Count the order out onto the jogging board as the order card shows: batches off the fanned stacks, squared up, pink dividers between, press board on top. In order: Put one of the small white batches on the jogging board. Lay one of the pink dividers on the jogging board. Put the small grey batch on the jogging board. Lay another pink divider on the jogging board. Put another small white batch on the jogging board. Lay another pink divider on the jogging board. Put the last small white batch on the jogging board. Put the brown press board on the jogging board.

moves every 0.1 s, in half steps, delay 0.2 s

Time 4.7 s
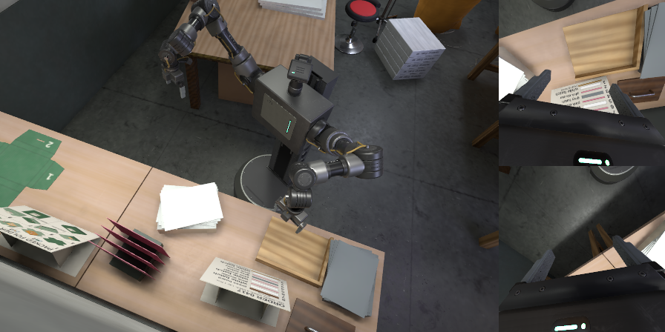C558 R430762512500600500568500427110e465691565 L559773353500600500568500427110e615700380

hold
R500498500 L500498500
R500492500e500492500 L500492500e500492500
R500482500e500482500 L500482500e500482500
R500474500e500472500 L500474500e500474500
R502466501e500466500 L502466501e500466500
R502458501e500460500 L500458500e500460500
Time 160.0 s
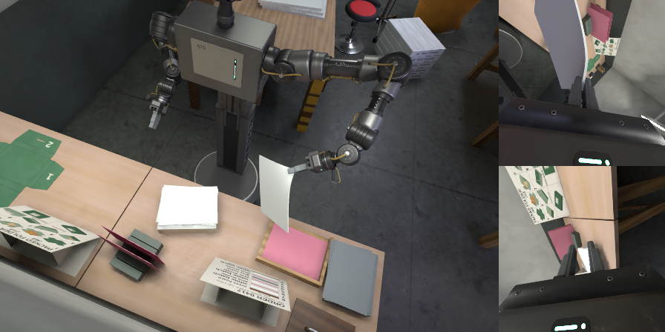C558 R401797478470550419518586547022e406745593 L554731384417556498448422467004e631655441

hold
hold
hold
hold
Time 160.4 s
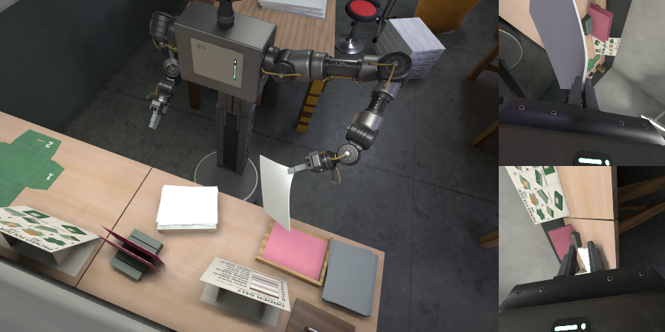C558 R401797478470550419518586547022e406745593 L554731384417556498448422467004e631655441

hold
L493508496500496500500
L484520491502490501500
L469540480502482501500
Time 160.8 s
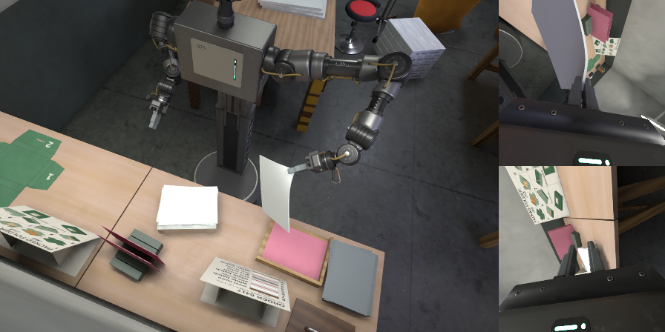C558 R401797478470550419518586547022e406745593 L554731384417556497448422467004e631656441

L458554468502472501500
L454560461502466501500
L457556457502464501500
L461548457502462501500
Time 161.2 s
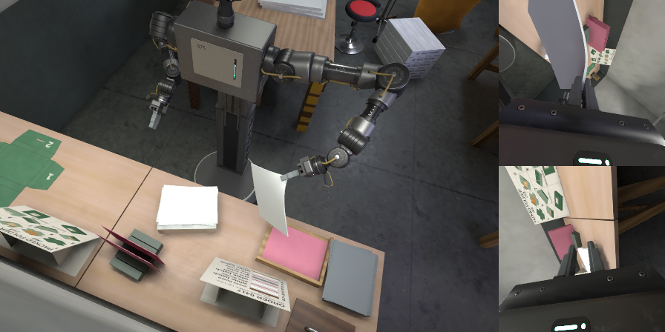C558 R401797478470550419518586547022e406745593 L547741379419556485454422457004e633668437

L469540457504460499500
L482528457504460499500
L492518458503462499500e496602505
L502506454502460501500e494576505
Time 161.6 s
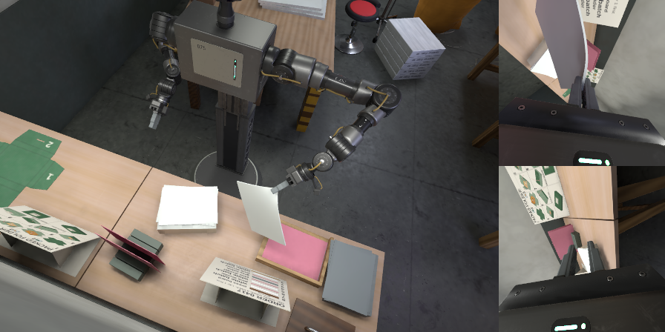C558 R401797478470550419518586547022e406745593 L541750370426558466466424445004e635690436

L510500455502460501500e492552500
L518492455502462501500e495524496
L526488456503462499500e494512492
L537482455503462499500
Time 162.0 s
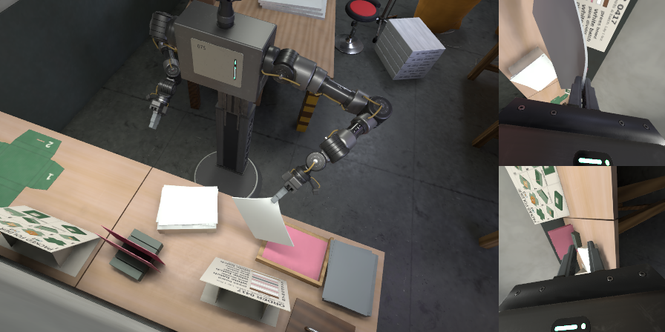C558 R401797478470550419518586547022e406745593 L542750361437558449482425436004e634702436

L545480455502462501500
L553478456502460501500
L560478454502460501500
L567480454503460499500
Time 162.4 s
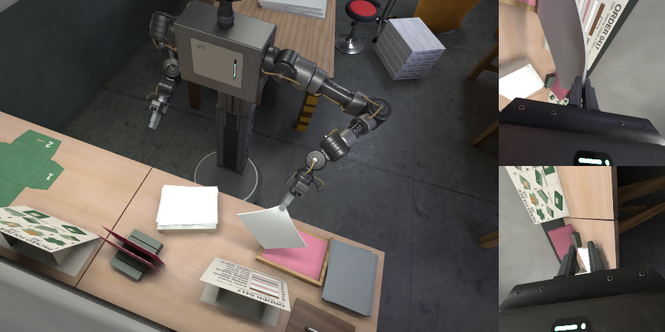C558 R401797478470550419518586547022e406745593 L551747352453560435499426432004e633701435

L572484455503460499500
L576490457501462498500
L580496458501462498500
L583508461503462499500
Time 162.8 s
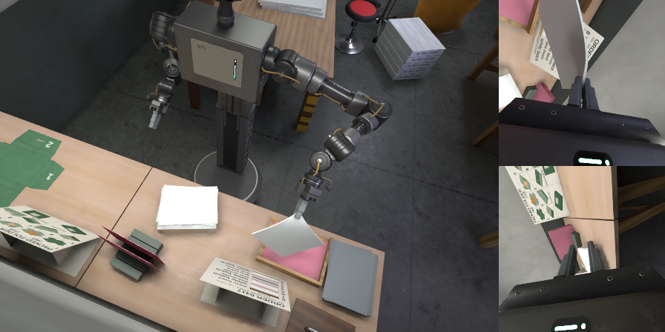C558 R401797478470550419518586547022e406745593 L565744343472561426517427433004e633699434

L585516461502462501500
L584526465502464501500
L576532471504466499500
L554528481503474499500
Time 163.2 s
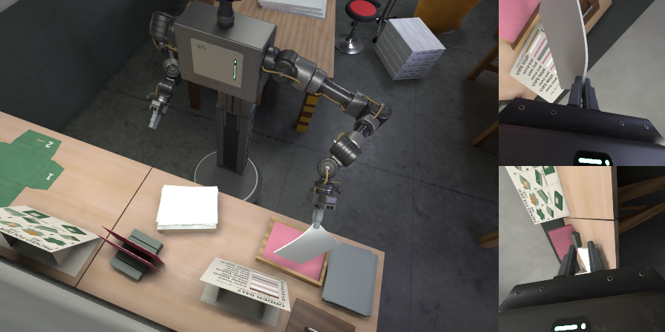C558 R401797478470550419518586547022e406745593 L582747335491563423533429438004e633701434

L533518487500484500500
L514508496500492500500
hold
L499498502
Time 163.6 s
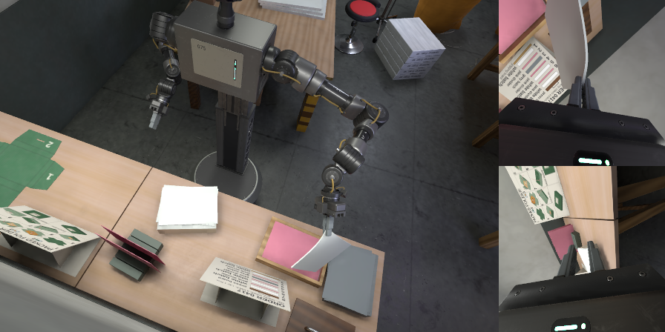C558 R401797478470550419518586547022e406745593 L590751332501564424540430441004e631705433

hold
hold
hold
hold
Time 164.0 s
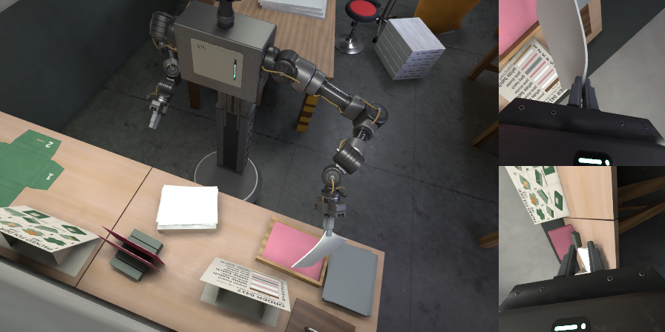C558 R401797478470550419518586547022e406745593 L590751332502565424540430441004e631705433

hold
hold
hold
hold
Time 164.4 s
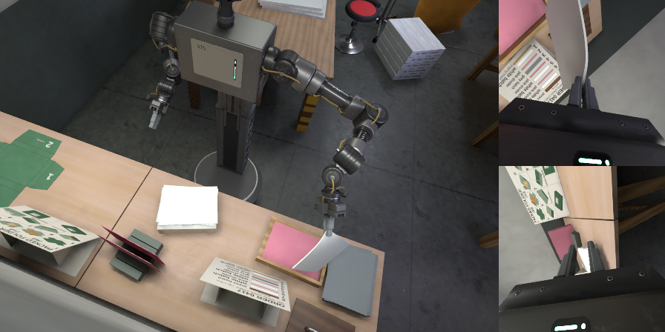C558 R401797478470550419518586547022e406745593 L590751332502565424540430441004e631705433

hold
hold
hold
hold
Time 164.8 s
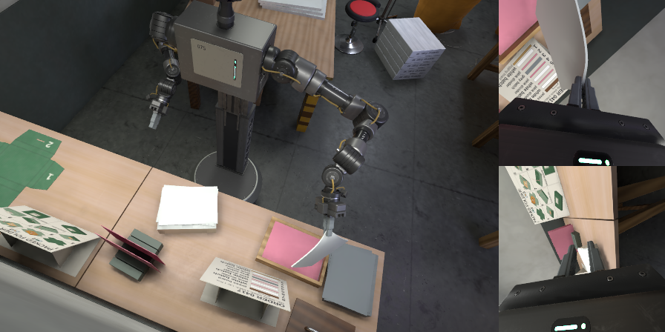C558 R401797478470550419518586547022e406745593 L590751332502565424540430441004e631705433

hold
hold
hold
hold
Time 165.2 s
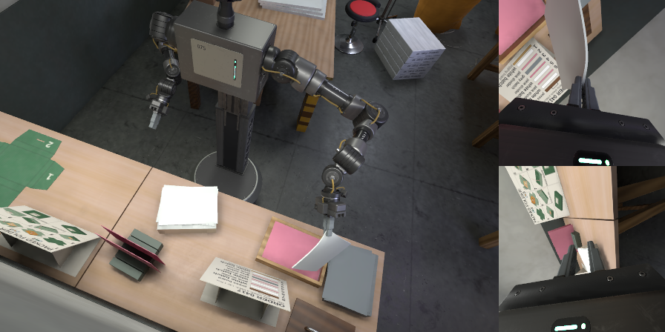C558 R401797478470550419518586547022e406745593 L590751332502565424540430441004e631705433

hold
hold
L498506499
L498518499
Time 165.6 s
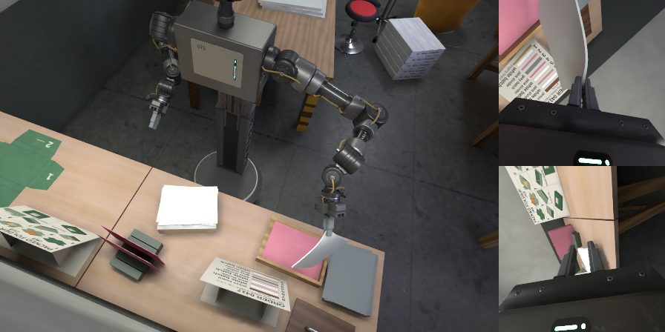C558 R401797478470550419518586547022e406745593 L590751332502565424540430441004e631705433

L498538499
L498550499
L491554510
L483550522
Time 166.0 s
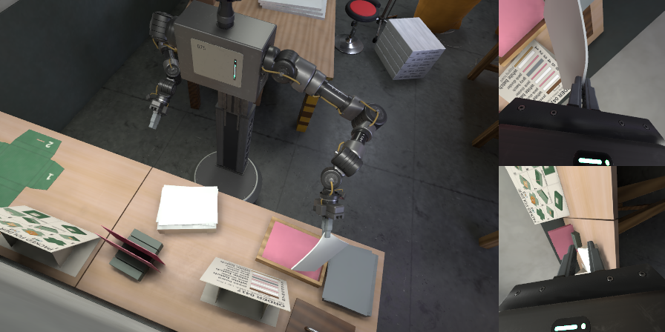C558 R401797478470550419518586547022e406745593 L590758332502565424540430441004e631709433

L471546539
L464540550
L459540557498500499500
L459542558
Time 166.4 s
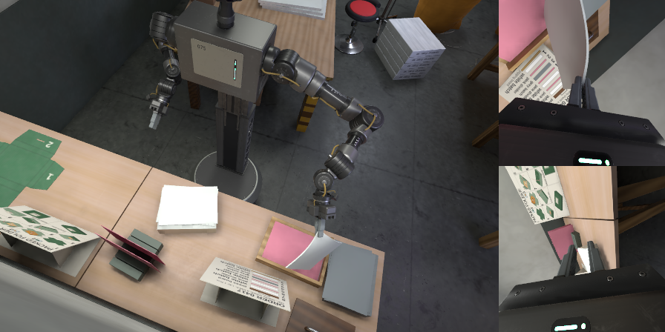C558 R401797478470550419518586547022e406745593 L585767338502564423540429442004e631712436

L459546558
L459550558498500499500
L459554558496500499500
L459556558497500497500
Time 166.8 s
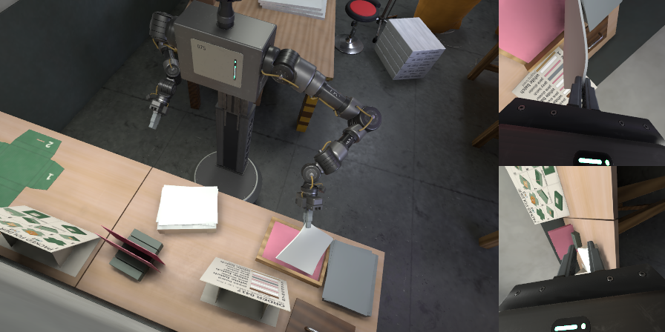C558 R401797478470550419518586547022e406745593 L577777350502564423540429442004e631718440

L460560555495502496500
L464566550495502494500
L469572547494502492500
L470574543493502489500
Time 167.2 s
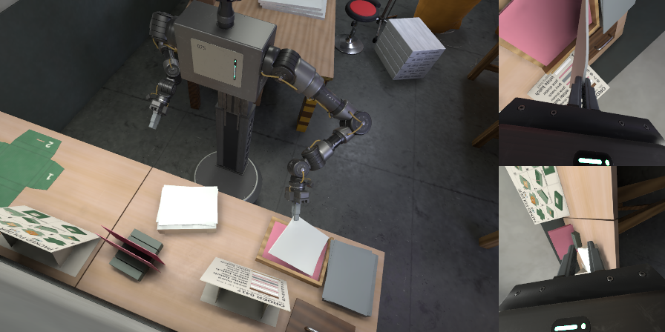C558 R401797478470550419518586547022e406745593 L569789361502563422537427443004e627733449

L473574540491504489500
L477572535491504487500
L481570528491502487500
L482570524491502487500
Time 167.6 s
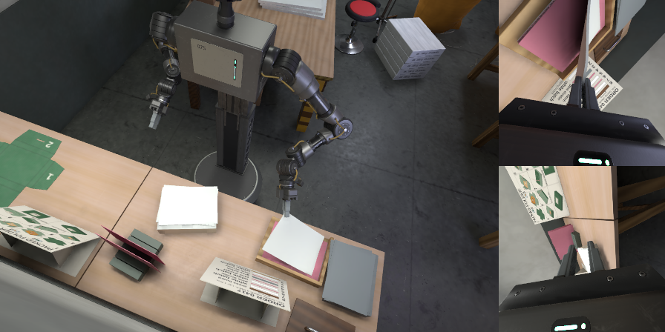C558 R401797478470550419518586547022e406745593 L563805370505559419531422445004e616752459

L485570521491502487500
L485570521493504487500
L489562515493502487500
L493556510491502489500
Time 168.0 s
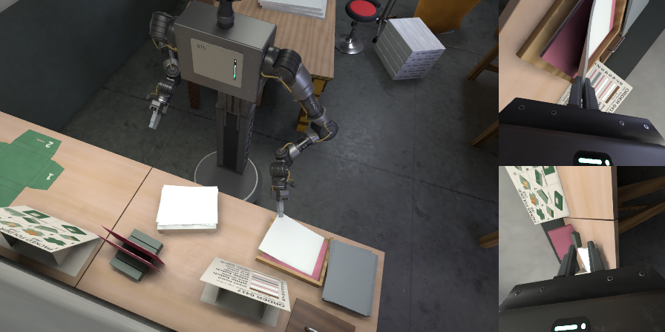C558 R401797478470550419518586547022e406745593 L560819374508554417523417449004e605762466

L497550503491502489500
L500546500491502489500
L501538496492500491500
L503532499494500494500
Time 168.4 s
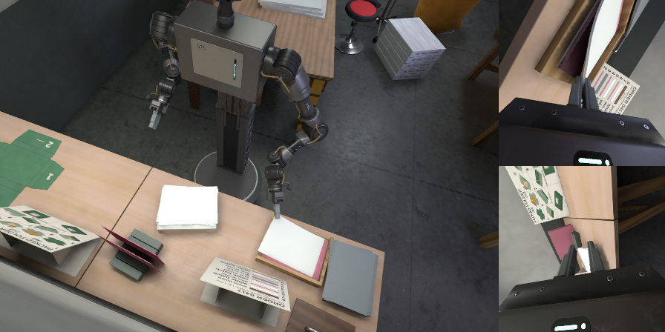C558 R401797478470550419518586547022e406745593 L559830375511549413516413453004e597768468

L503520497
L503510497
hold
L501502498
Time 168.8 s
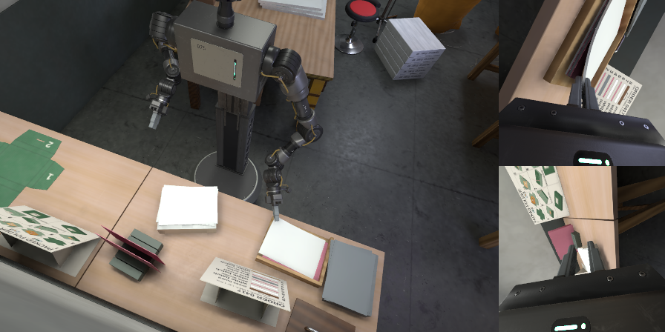C558 R401797478470550419518586547022e406745593 L560834375513546412514411456004e593770468

hold
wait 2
L501498496
L503498490499498497500
L506498487
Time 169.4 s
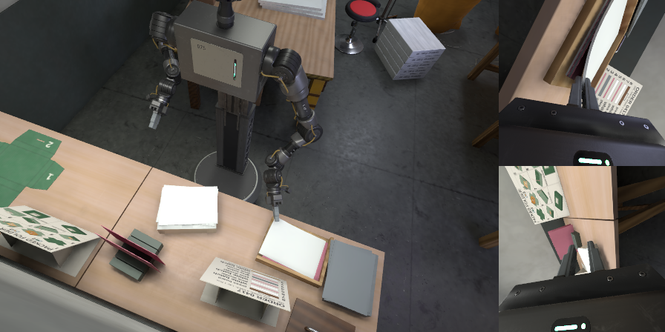C558 R401797478470550419518586547022e406745593 L560835375513546412514411456004e593770468

L507498485500496500500e496500484
L507498483500496500500
L507498483500496500500
L507500485500496500500
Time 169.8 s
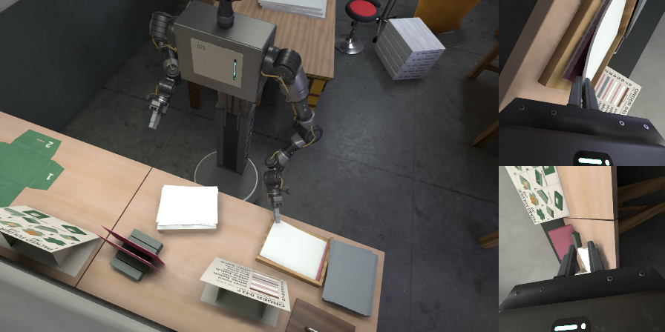C558 R401797478470550419518586547022e406745593 L561834372515546412514411456004e593770465

L504500489
L502500492
hold
hold
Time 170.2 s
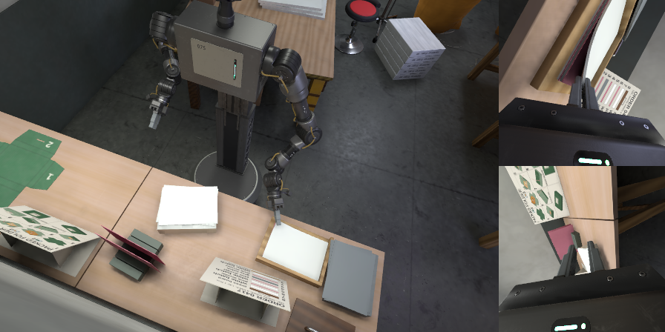C558 R401797478470550419518587547022e406745593 L561834370516546413515412456004e592770464

L501500498498500499514
hold
hold
hold
L499500504
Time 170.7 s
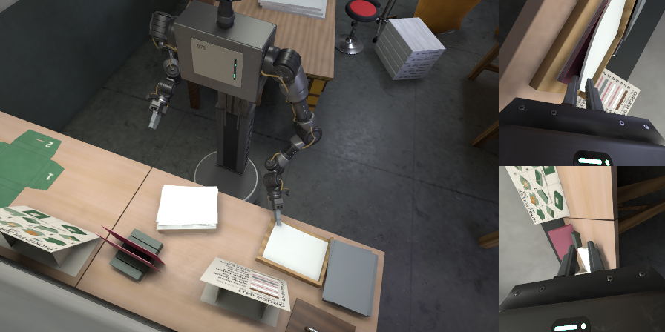C558 R401797478470550419518586547022e406745593 L562834369517546413515411457018e592771464

L499498510
L495496522
L494494534
L491484541
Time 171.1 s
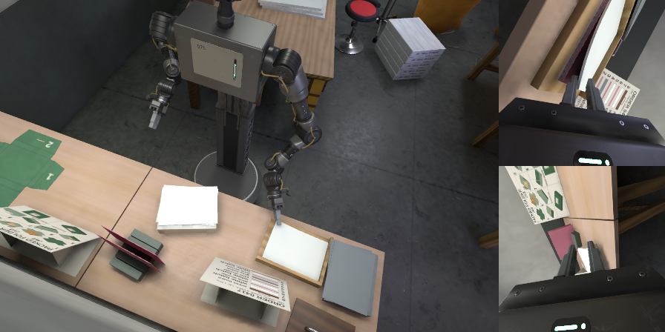C558 R401797478470550419518586547022e406745593 L561834371517545412515411457018e592771465

L491466541
L493444536
L495426530
L496426520
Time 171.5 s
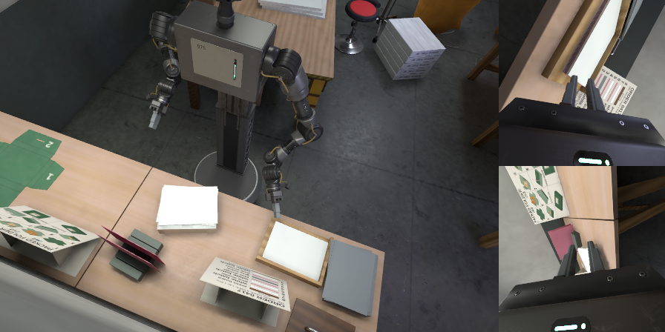C558 R401797478470550419518587547022e406745593 L560827380516546413515411456018e595769471

L498442514
L498466506
L501486503
L500496500
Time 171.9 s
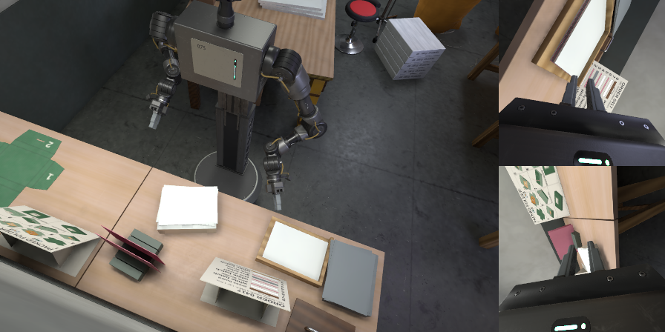C558 R401797478470550419518587547022e406745593 L559815383516546413515411456018e599767473

hold
hold
L503496497504502501506
L506490494507504504500
L509476492512508508500
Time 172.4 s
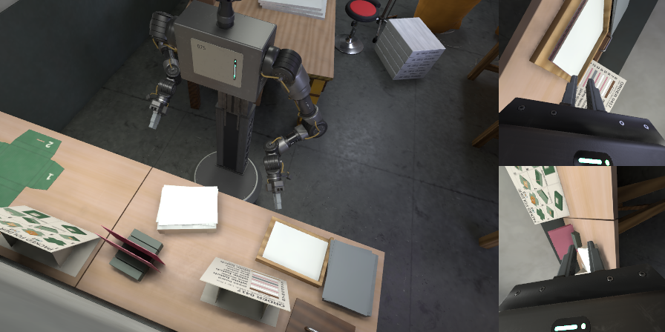C558 R401797478470550419518586547022e406745593 L559815383516546413515411456018e599767473

L507464498518512510500e569446467
L502450507520516510500
L495446517520514510500
L494456519514510509500
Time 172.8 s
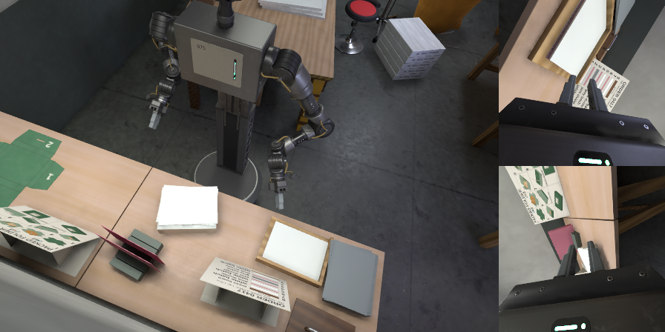C558 R401797478470550419518586547022e406745593 L560808382507556417516418446024e612758468

L496468513508506507500
L498486506505504504500
L499496502
hold
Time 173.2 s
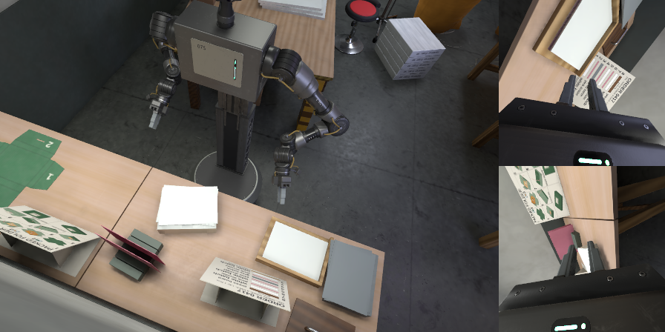C558 R401797478470550419518587547022e406745593 L559801385500562421517423439024e619749464

hold
hold
B500500498
B500500492
B500500482
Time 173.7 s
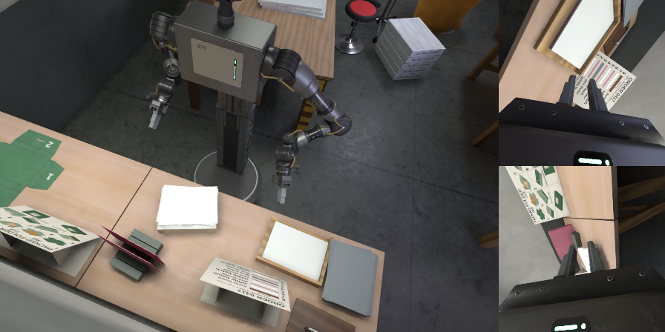C558 R401797478470550419518586547022e406745593 L559801385499563422517423438024e620749464

B500500471
R499500502 L498498499 B500500461
B500500452
B500500445
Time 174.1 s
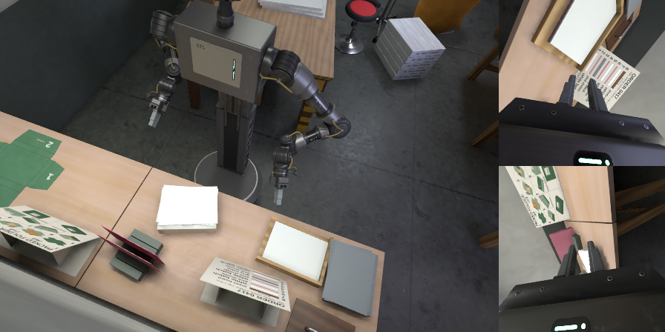C558 R398797485464550421521586546022e412745599 L550801381494563422513423437024e616749455

L498500499 B500500438
B500500430
R499500502 B500500424
L498500499 B500500420
